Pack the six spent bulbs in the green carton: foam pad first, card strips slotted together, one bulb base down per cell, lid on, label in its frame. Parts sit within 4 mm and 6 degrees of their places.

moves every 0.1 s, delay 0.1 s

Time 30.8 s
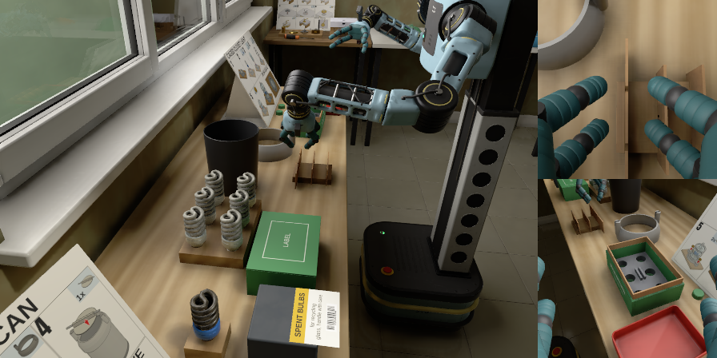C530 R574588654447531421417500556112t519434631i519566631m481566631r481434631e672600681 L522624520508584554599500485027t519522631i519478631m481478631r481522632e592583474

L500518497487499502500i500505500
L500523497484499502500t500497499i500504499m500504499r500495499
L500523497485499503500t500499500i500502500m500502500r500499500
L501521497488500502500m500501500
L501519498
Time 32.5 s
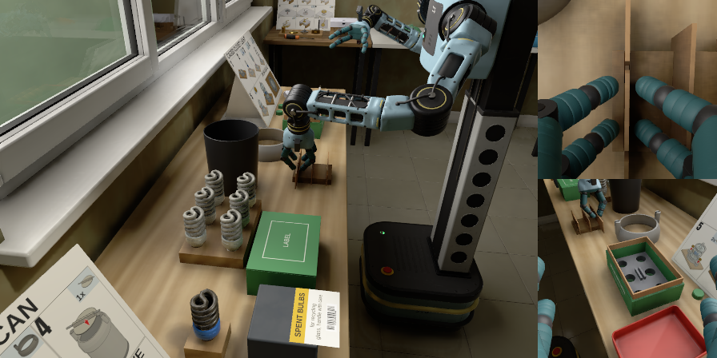C530 R574588654447531421417500556112t519434631i519566631m481566631r481434631e672600681 L522641518505594534599500485007t519511631i519488631m481488631r481511631e592586476

Lt500494500i500505500m500505500r500494500
Lt500495500i500505500m500505500
Lt500497498i500504498m500504498r500495497
Lt500492495i500513493m500513493r500487493
Lt500486492i500521488m500522488r500479487
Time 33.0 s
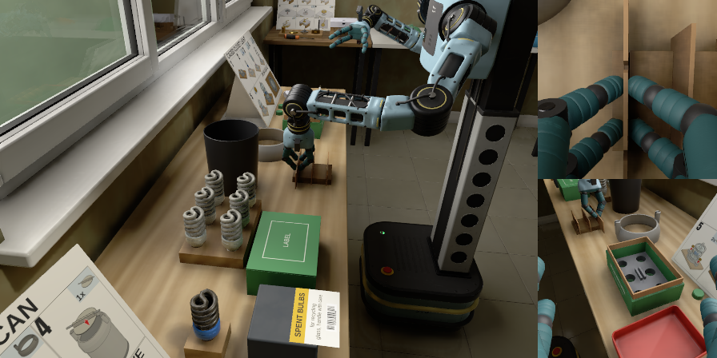C530 R574588654447531421417500556112t519434631i519566631m481566631r481434631e672600681 L522641518505594534599500485000t519507631i519491632m481491632r481507632e592586476

Lt500485492i500523487m500524486r500477486
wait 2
L501487500m500522487
L501473500
L502456503
L505447509502500500500e496483492
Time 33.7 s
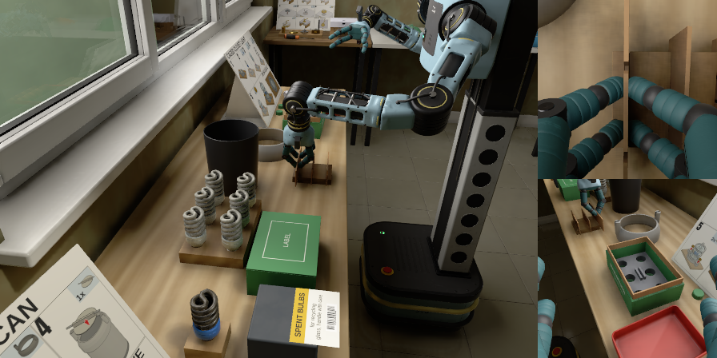C530 R574588654447531421417500556112t519434631i519566631m481566631r481434631e672600681 L522636518505594534599500485000t519506630i519492630m481493631r481506631e592584475

L512447522506500499500e498487493
L518452534510500498500
L522458545513501497500
L523463551514501497500
L522471557513501497500
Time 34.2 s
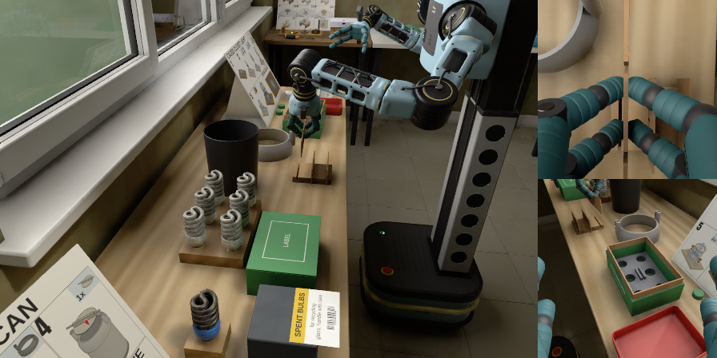C530 R574588654447530421417500556112t519434631i519566631m481566631r481434631e672600681 L527616530506590543599500485000t519506630i519492630m481493631r481506631e591581473

L520479561511501498500
L516489565509501498500
L513496567507501499500
L511501568
L510504568501501500500
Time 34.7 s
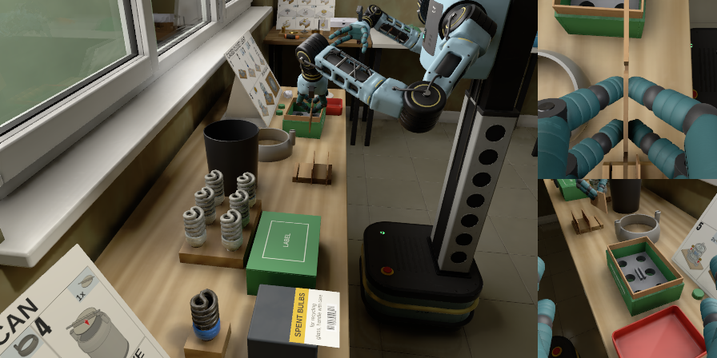C530 R574588654447531421417500556112t519434631i519566631m481566631r481434631e672600681 L533610553509584553599500484000t519506630i519492630m481493631r481506631e587586480

L509505569499501501500
L508506569497501501500
L504509569494501502500
L500512568490501502500
L496514567487501503500
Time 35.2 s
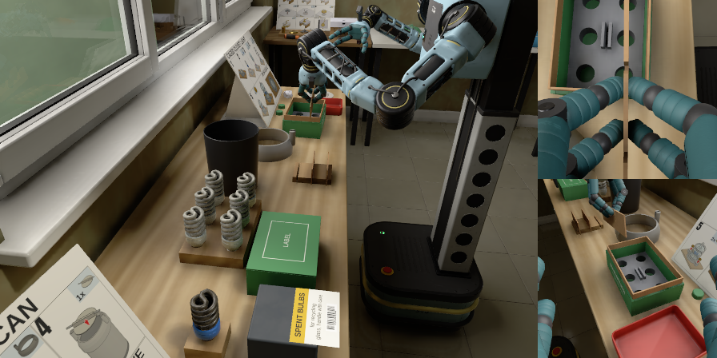C530 R574588654447531421417500556112t519434631i519566631m481566631r481434631e672600681 L536613584510586550598499482000t519506630i519492630m481493631r481506631e575591502

L494515564486501504500
L494513554488501504500
L495510541491500504500
L497506524495500503500
L499503511
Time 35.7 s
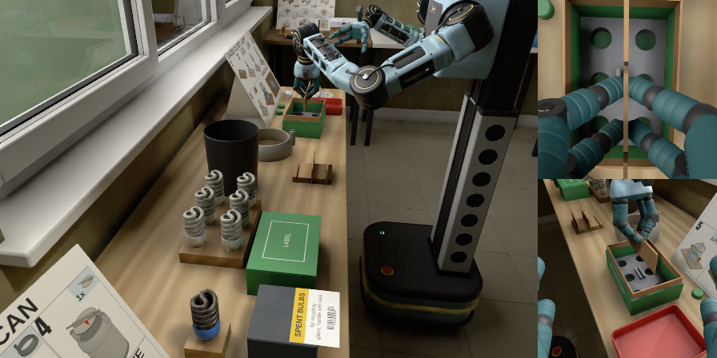C530 R574588654447530421417500556112t519434631i519566631m481566631r481434631e672600681 L533618605508593535598499481000t519506630i519492630m481493631r481506631e568587522

hold
hold
hold
hold
L501501499
L502503498502501500500
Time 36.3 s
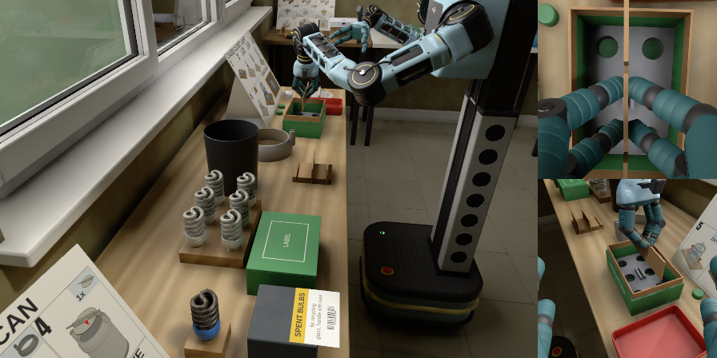C530 R574588654447530421417500556112t519434631i519566631m481566631r481434631e672600681 L533619608506594534598500481000t519506630i519492630m481493631r481506631e567586525

L502505497504502500500
L502506497504502500500
L501506498
L501507499
L501506498
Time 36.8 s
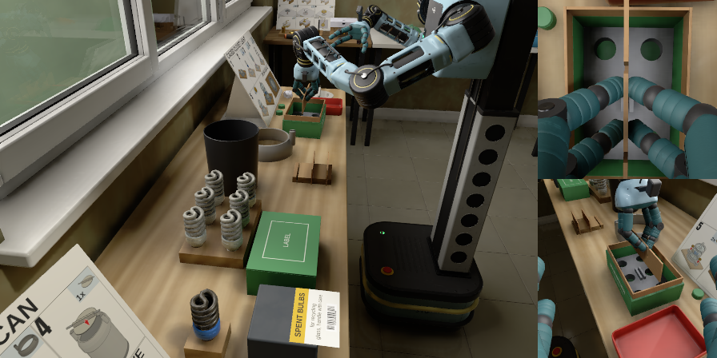C530 R574588654447530421417500556112t519434631i519566631m481566631r481434631e672600681 L533621607507593537598501479000t519506630i519492630m481493631r481506631e568588524

L500504496
L500503496
L500504498498500500500
L501505500497500500500
L501506501497501501500
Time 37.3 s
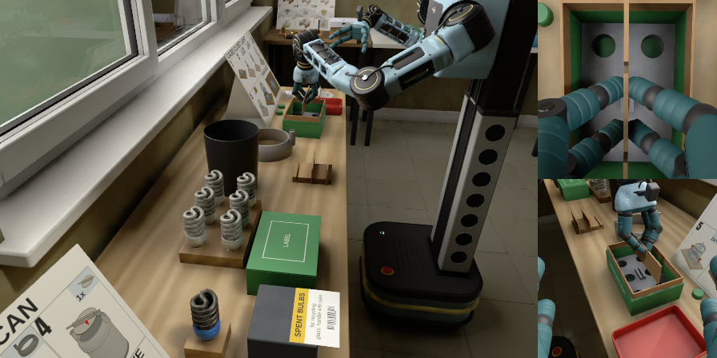C530 R574588654447530421417500556112t519434631i519566631m481566631r481434631e672600681 L533623607507593537598501479000t519506630i519492630m481493631r481506631e569589523

L502506501
L501507500499500501500
L501507499
L501507499
L501507499500500500500
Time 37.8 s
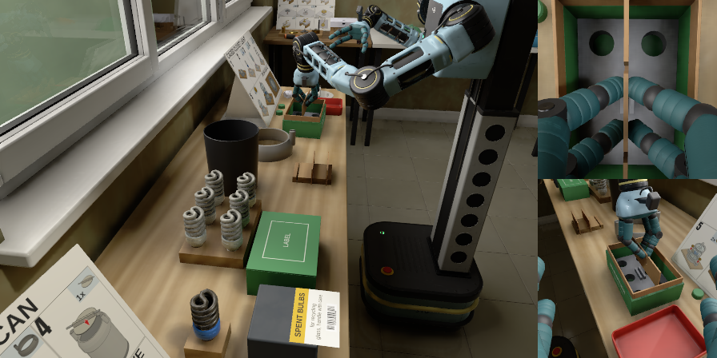C530 R574588654447530421417500556112t519434631i519566631m481566631r481434631e672600681 L533627607506594534598501479000t519506630i519492630m481493631r481506631e569589525

L501507499
L501507499
L501507499
L501507499
L501507499t500487493i500523486m500523486r500478487
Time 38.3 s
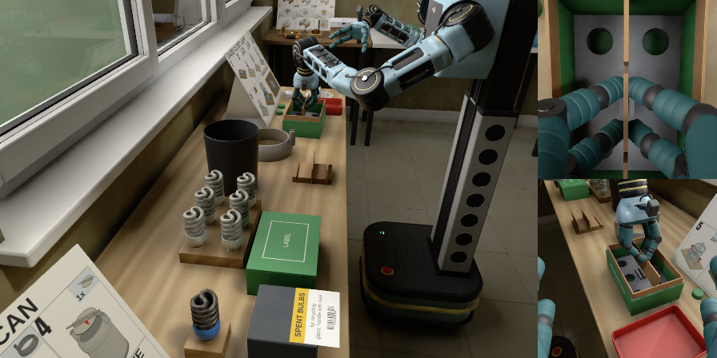C530 R574588654447530421417500556112t519434631i519566631m481566631r481434631e672600681 L533630607507594534598501479000t519506630i519492630m481493631r481506631e570590525

L501507499
L501506499
L500506499
L500507499
L501507499
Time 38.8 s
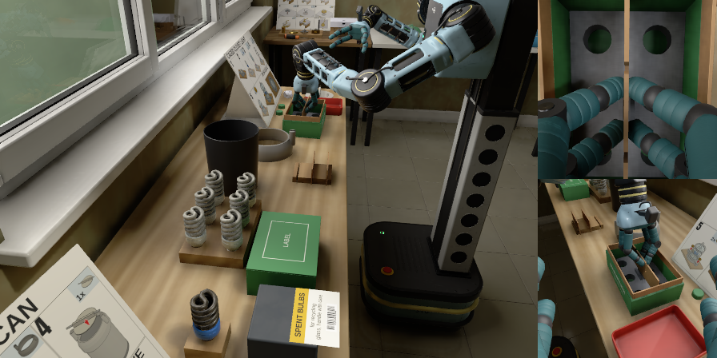C530 R574588654447530421417500556112t519434631i519566631m481566631r481434631e672600681 L533633607507594534598501478000t519506630i519493630m481493630r481506631e570591525

L501507499
L501506499
L501505499
L501504499
L501503499
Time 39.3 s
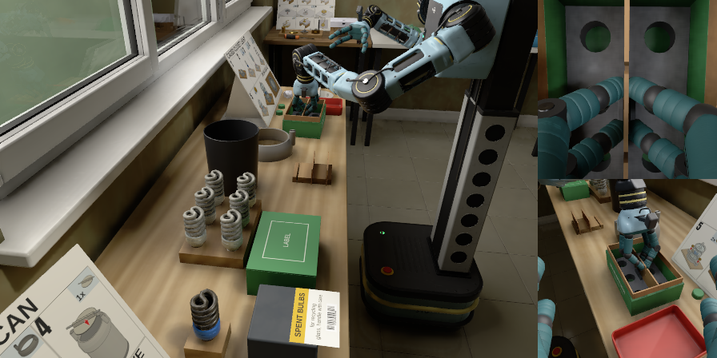C530 R574588654447530421417500556112t519434631i519566631m481566631r481434631e672600681 L533636607507594534598501479000t519506630i519493630m481493630r481506631e571592525

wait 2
Lt500489495i500518490m500519490r500482490
Lt500496498i500507497m500507497r500493497
Lt500501500i500499500m500499500r500501500
Lt500503500i500497500m500497500r500503500
Lt500505500i500495500m500495500r500505500
Lt500507500i500493500m500493500r500508500
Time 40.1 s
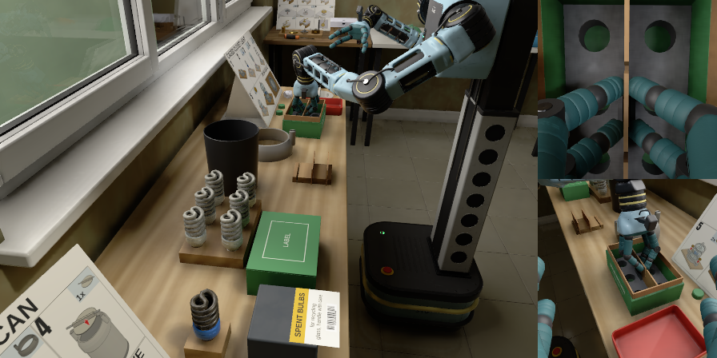C530 R574588654447530421417500556112t519434631i519566631m481566631r481434631e672600681 L533636607506594534598501478001t519508631i519491631m481491631r481508631e571592525

Lt500506500i500495500m500495500
Lr500504500
hold
hold
hold
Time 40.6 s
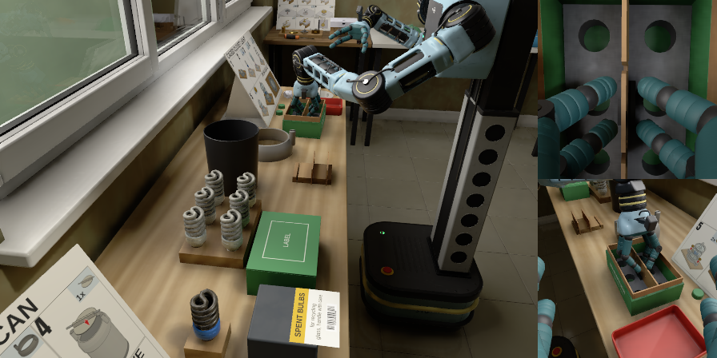C530 R574588654447530421417500556112t519434631i519566631m481566631r481434631e672600681 L533636607506594534598501479014t519515631i519485631m481485631r481515631e571592525

hold
hold
hold
L500499498
hold
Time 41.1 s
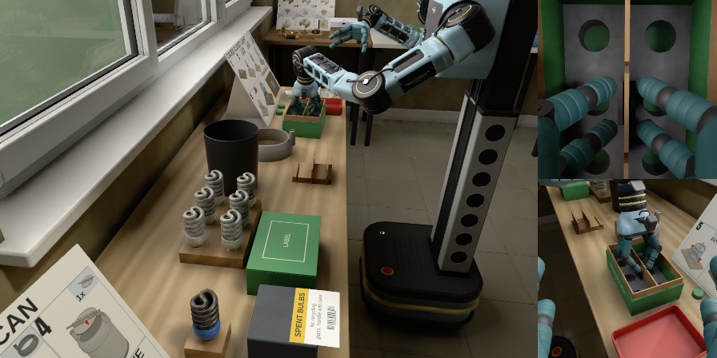C530 R574588654447530421417500556112t519434631i519566631m481566631r481434631e672600681 L533636607506594534598501479014t519515631i519485631m481485631r481515631e571592525

hold
L501500499
hold
hold
hold
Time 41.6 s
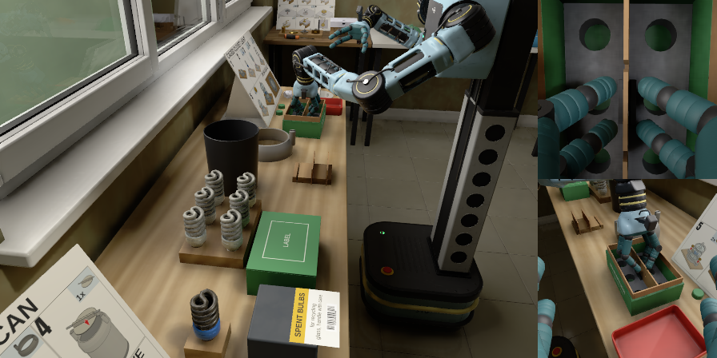C530 R574588654447530421417500556112t519434631i519566631m481566631r481434631e672600681 L533636607506594534598501479014t519515631i519485631m481485631r481515631e571592525

hold
L501487499
L501474497
L500461487504500499500e494490485
L500458474508500498500
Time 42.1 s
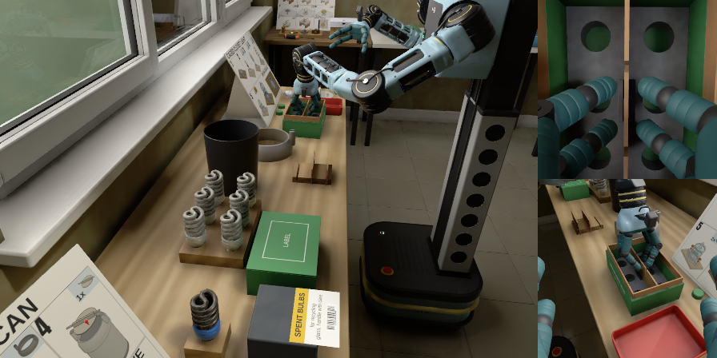C530 R574588654447530421417500556112t519434631i519566631m481566631r481434631e672600681 L533632607506594534598501479014t519515631i519485631m481485631r481515631e570591523

L500465457512499497500
L500476443515499496500
L500486434517499496500
L500491430518499495500
L500494429519499495500
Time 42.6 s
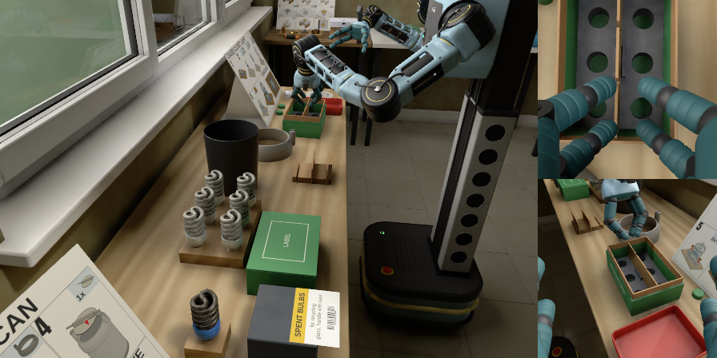C530 R574588654447530421417500556112t519434631i519566631m481566631r481434631e672600680 L533620591509587549598501480014t519515631i519485631m481485631r481515631e574592506

L500495429519499496500
L500495429514499497500
L500495429508499498500
L500495430502499499500
L500497430498499499500
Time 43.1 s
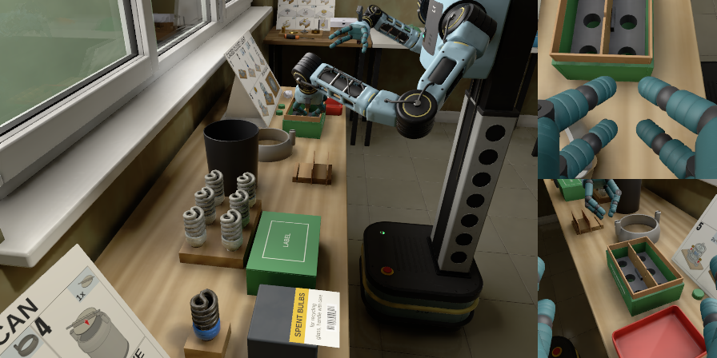C530 R574588654447530421417500556112t519434631i519566631m481566631r481434631e672600681 L533617559511573567598501482014t519515631i519485631m481485631r481515631e591590480

L500501431494499500500
L500507432492499501500
L501513433490499501500
L501517437489499501500
L501517447490499501500
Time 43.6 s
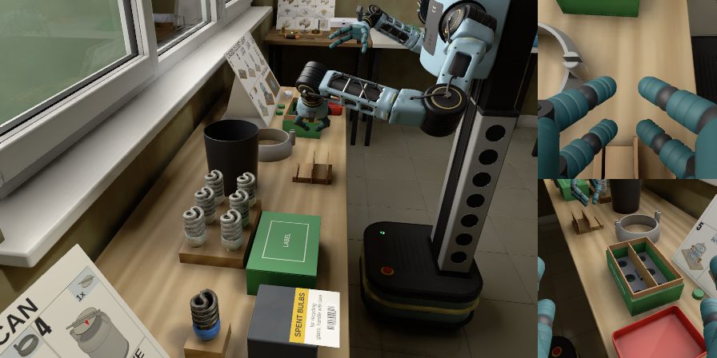C530 R574588654447530421417500556112t519434631i519566631m481566631r481434631e672600681 L533619534510578562599500484014t519515631i519485631m481485631r481515631e598583471

L501514460492499501500
L501509475
L501504488497500500500
hold
hold
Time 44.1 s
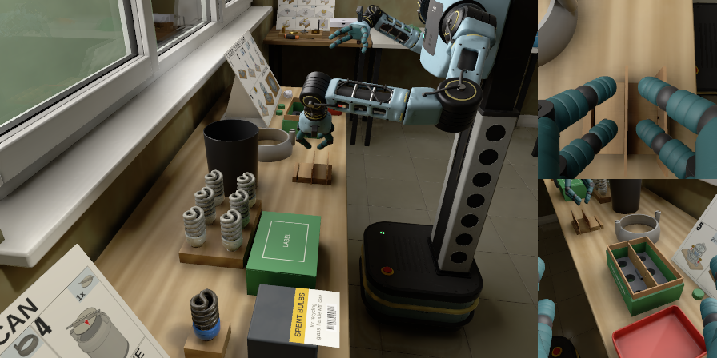C530 R574588654447531421417500556112t519434631i519566631m481566631r481434631e672600681 L533624518508583555599500485014t519515631i519485631m481485631r481515631e602579467

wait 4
L501500501
hold
hold
hold
L501504500496500501500r500501500
